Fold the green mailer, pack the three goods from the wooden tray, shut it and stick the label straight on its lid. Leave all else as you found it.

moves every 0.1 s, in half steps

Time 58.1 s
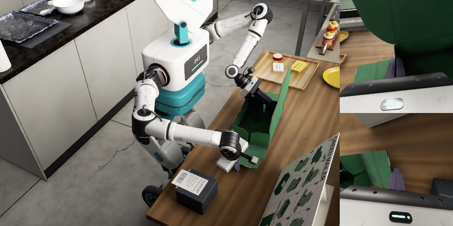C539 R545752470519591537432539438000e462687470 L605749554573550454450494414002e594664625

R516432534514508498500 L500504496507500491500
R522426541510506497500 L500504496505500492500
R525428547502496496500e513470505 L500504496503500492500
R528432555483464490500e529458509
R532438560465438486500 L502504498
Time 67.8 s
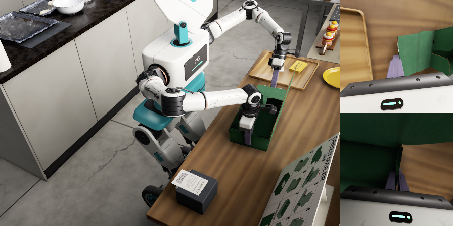C539 R563753504505600506454507411009e489674479 L609755596483593467463463415000e593684687

R500508502491500507500 L489444475487494511500
R500508504493500507500 L484432466489494509500
R500508502495500506500 L480428460491496505500
R500508502 L477428453
R500508502500500504500 L474432447507508493500e514444443
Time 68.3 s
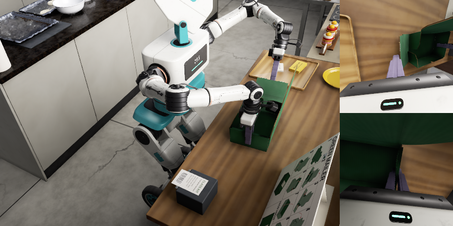C539 R563753505501600500454500411009e493672481 L604737585480589460467455417000e593680685

L470438440520518482500e515424413
L470456440526514481500e511424397
L475474449530504483500e501432396
L484484466528500485500
L492492481523500488540
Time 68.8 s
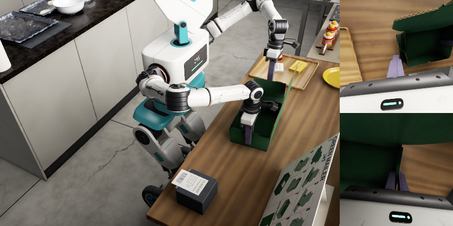C539 R563753505501600499454500411009e493672481 L597727573493599486455484412000e595661659

L499496492513500493540
L500500498502500498540
L502502500498500500540
L502502500500500500540
L500500498500500500540
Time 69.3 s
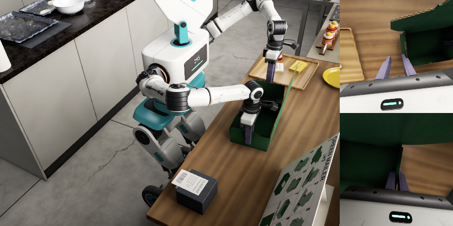C539 R563753505501600499454500411009e493672481 L597727572495599490455488412049e594658654

L500502498500500502540
L502502498500500500531
L502500500500500500500
L500500500
L499502494
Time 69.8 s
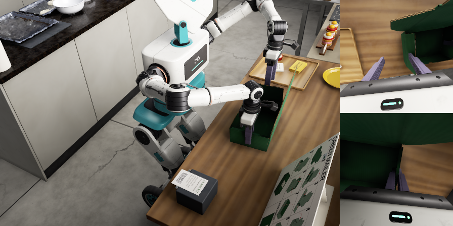C539 R563753505501600499454500411009e493672481 L597727572495599489455488412088e594659654

L489504473
L477508453498500502500
L474524447491500505500e503504470
L477540453483500508500
L485550468481500510500
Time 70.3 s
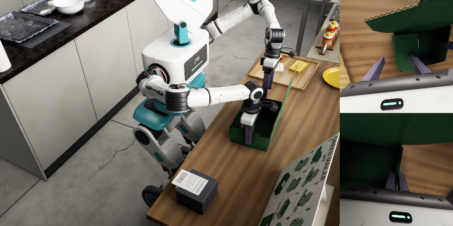C539 R563753505501600499454500411009e493672481 L592733561491598482455479413087e595660648

L492550483483500508500
L497544492491500505500
L498536496498500502500
L500522498
hold
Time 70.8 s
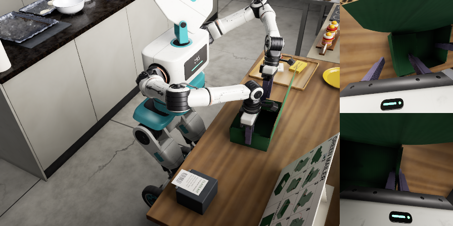C539 R563753505501600499454500411009e493672481 L591741559488596475456472415088e598666650

hold
hold
L502502502502500500470
hold
hold
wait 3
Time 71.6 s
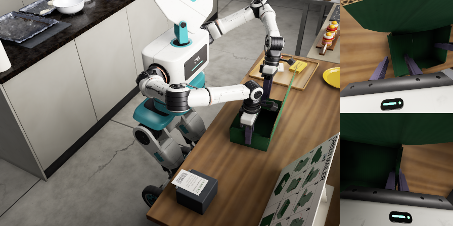C539 R563753505501600499454500411009e493672481 L591741559487596475456472415058e598666650

hold
hold
L497506494504500498500
L490508479508500497500
L489516475511500495500
L494526485513500495500e493488455
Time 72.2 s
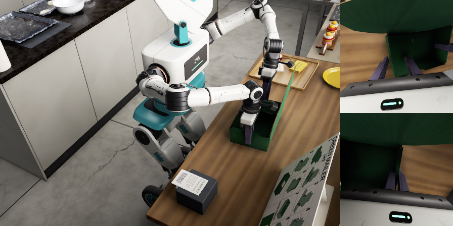C539 R563753505501600499454500411009e493672481 L589742556489597479456476413058e598665644

L498534496517500492496
L500536500521500488500
L502536504526500487489
L505534507530500485500
L505526507528500487495
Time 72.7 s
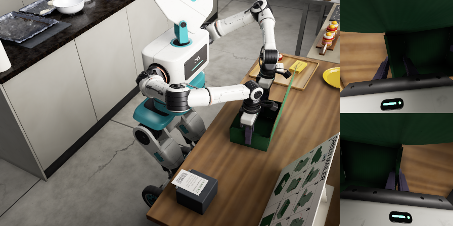C539 R564753505501600499454500411009e493672481 L589750556499600498455498411047e594662629

L507524511521500490500
L507520513515500494490
L509514513509500495500
L505510509504500496490
L505506509
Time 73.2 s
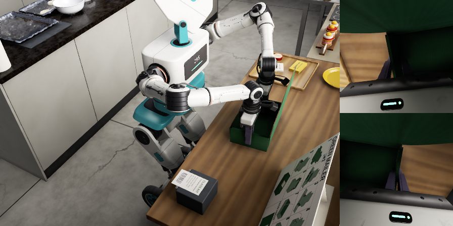C539 R563753505501600499454499411009e493672481 L591754559505599510455511412027e592663623

L505504509502500500490
L505504509500500500490
L503504506502500500490
L504504504504500498492
R500508502 L502504502502500500494
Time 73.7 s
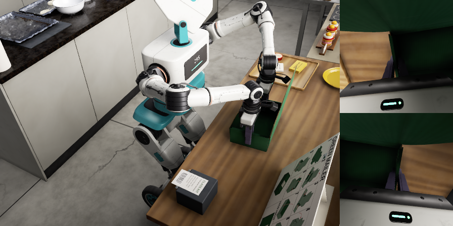C539 R563753505501600499454499411009e493672481 L591754560504600507455508411013e594663626

L500504502498500502494
L500504502496500502494
L502504502496500502495
L502502502498500502505
hold
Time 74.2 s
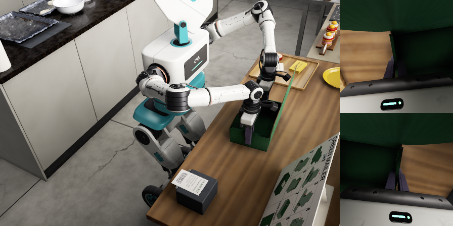C539 R563753505501600499454500411009e493672481 L591754560500600500454500411009e596664631

hold
hold
hold
hold
L502500498498500498500e494490499
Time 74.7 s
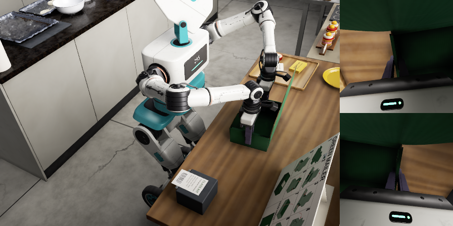C539 R563753505501600499454500411009e493672481 L591754560500600500454500411014e596664631

L504500496497500494500
L511498493492500481500
L521496490484500466500
L528494487477500453500
L530494487473500449500
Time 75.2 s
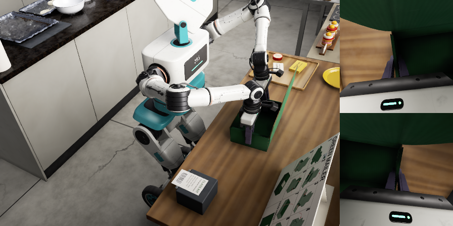C539 R564753505501600499453500412009e493672481 L595753558524596488454501411014e591656633

L530494487473500449500e475470485
L532494485474500447500e489496471
L532496485474498447500e493508455
L532496485475498449500
L526496487480498460500
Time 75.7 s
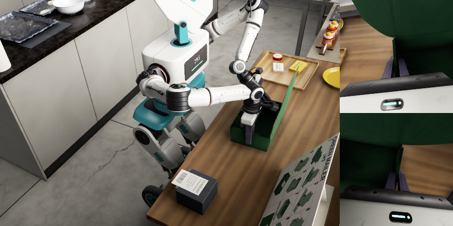C539 R564753505501600499453500412009e493672481 L602752554565568466454500411014e587654623

L517496492487498474500
L510498497495500487500
hold
L504502500
L502502500500498500500
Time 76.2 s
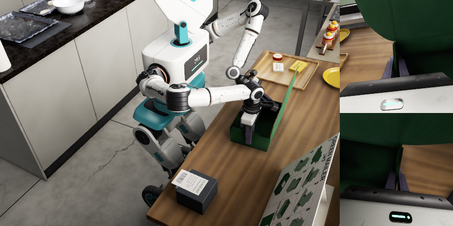C539 R564753505501600499453500412009e493672481 L604751553573558462454500411014e587657618

hold
hold
R496508500502498502508 L502502500502500500497
hold
hold
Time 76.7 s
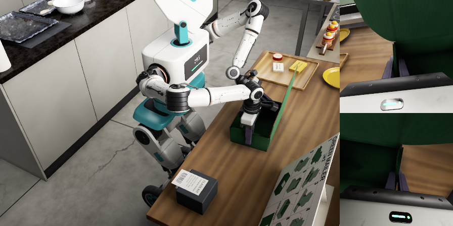C539 R564753505501600500454500411009e493672481 L604751553573558463454500411014e587657618

hold
hold
L502500500500498500497
hold
hold
L502504498500498498500
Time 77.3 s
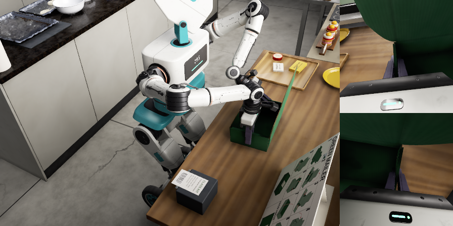C539 R564753505501600500454500411009e493672481 L604751553572558462454500411009e587657619

L502510498
L504518498500498498500
L504526498498498496500
R498508500500500502510 L504530498497498494500
R498508500500500502505 L504536498497498492500
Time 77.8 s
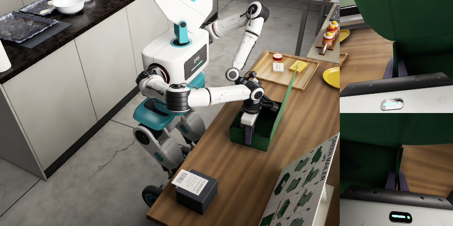C539 R564753505501600499454500411009e494672481 L605752553574555461454500411010e587659617

R500508500500498498500 L504540498497498492500
R504506498499498494500 L504540500497498492500
R513500491492500483500 L506540499497498490496
R522500486483500468500 L506540499497498490508
R528498485477500455500
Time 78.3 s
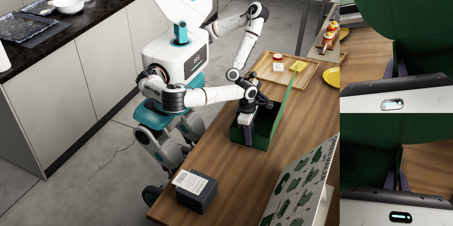C539 R565754504515599492454500411014e489671479 L605753553573556462454500411010e588659617

R530498485475500451500
R532498485475500451500 L508534499494498485500
R532498483475500451500
R530498483475498451500
R530498485475498451500
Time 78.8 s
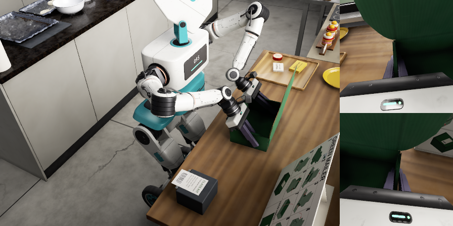C539 R572753500557577470454499411014e480674476 L605753553573557462454499411010e588659617

R527496489480500460500e507536491
R519496492489500475500
R511498495495500489497
hold
hold
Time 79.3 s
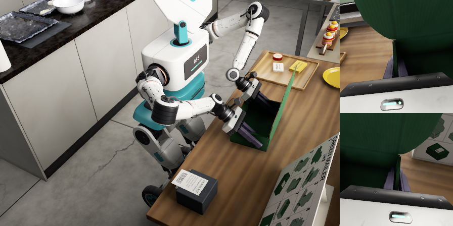C539 R576752499572560463454500411014e481680474 L605753553573557461454499411010e588659617

R504502498500500500500
hold
R504504500500498500497
hold
hold
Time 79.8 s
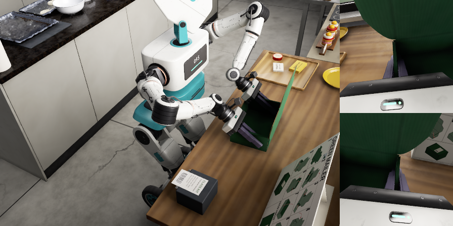C539 R576752499571559462454500411009e482680474 L604754553572558462454499411010e588659617

R506506503
R506512503
R506520501500498498500
R506528501498498496500
R508534499497496494500
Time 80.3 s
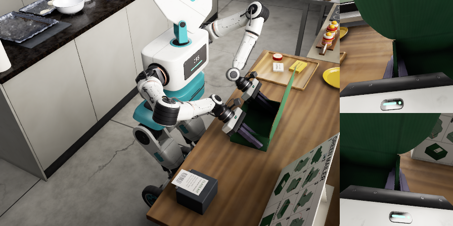C539 R576752498572557461453499412010e483681474 L604754553572558462454499411010e588659617

R508538499497496494500
R508542503499496494496e523510507
R508544503499496494508e540472520
R508542499497496492500e544470525
Re531502511
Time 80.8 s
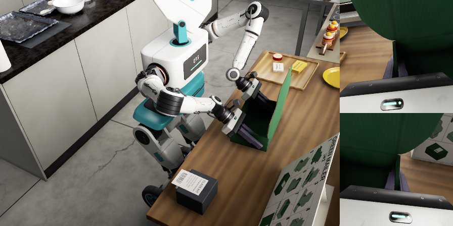C539 R576753498573556461453500412010e487672478 L604754553572558462454499411010e588659617

R508542499497496492520 L508532497494498483520
hold
hold
hold
hold
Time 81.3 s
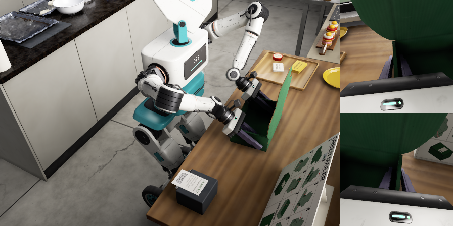C539 R577754500574558465457502410030e486670479 L604754552572558461453498412030e588659618

hold
R501530488493506493500e521540494 L510526501498496484500
R499520488494506497500e507536489 L508514503501496490500
R499504490494504497500e496536485 L506500503501496492500
R501488490494504497500e491528487 L508484503499496490500
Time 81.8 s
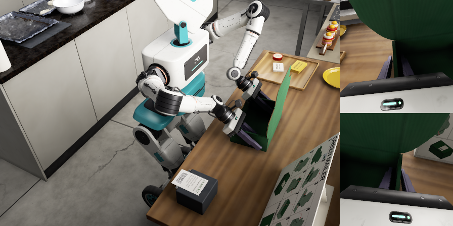C539 R576754500571561466456501410030e484672477 L604754553571560463454499411030e588658619

R503484492e495518491 L504482500499498492500
R500490498e497510494
hold
hold
hold
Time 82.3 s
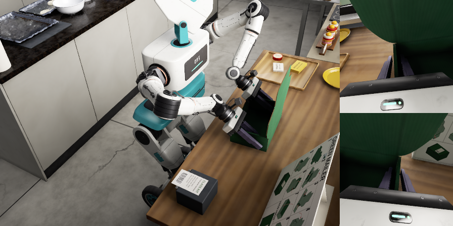C539 R576752499572559463455500411030e483675476 L605751553573557463455500411030e587657618

R500502500500500500500
hold
L500504500
hold
hold
hold
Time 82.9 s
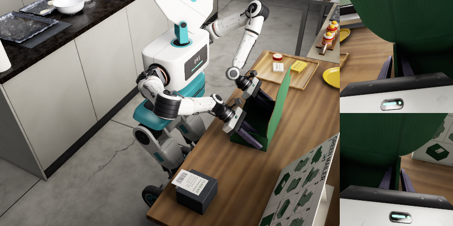C539 R576752499572559463455500411030e483675476 L605752553573557463455500411030e587657618

R494488503e488506495 L494472503
R487470507e477506491 L487438507500500500540
R477446512e466486494 L477406512500500500540
R470430515502500500470 L472390519500500500540
R464428512506504503500 L477388530500500500540
